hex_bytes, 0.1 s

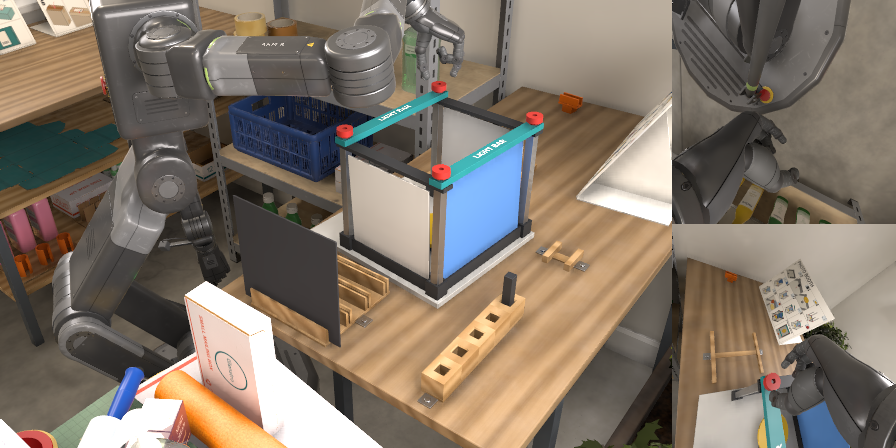R 180 533 1315, 0 100 0, 99 0 16, 24, tips 15 19 124, 15 74 125, 6 43 74, -10 40 66, -21 39 60. L -419 1241 1624, -10 68 73, -30 -72 63, 27, tips 15 -17 124, 15 -76 126, 7 -44 74, -10 -40 66, -21 -39 59. Base. Camera 1629, -3 56 83, 100 5 0

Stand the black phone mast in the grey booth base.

7388057BE7FE7FE7A5C818017F3807801819800800800800800800800800800800800800800800800800B82800800800800800800800800800800800800800800800800800800
